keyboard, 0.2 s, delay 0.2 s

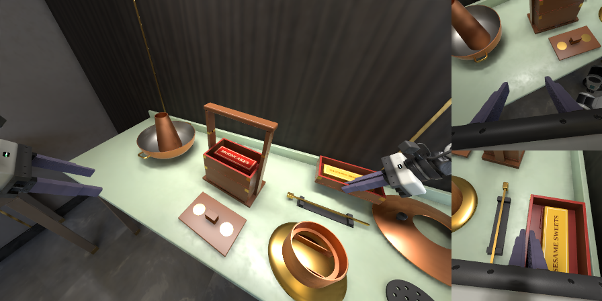R 431 445 324, -49 83 27, 48 1 87, 6. L -366 327 259, 41 82 40, 70 0 -72, 80. Base. Head -6 40. Camera 524, 0 64 76, 100 0 0

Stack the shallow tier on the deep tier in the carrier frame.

R> s1 x6
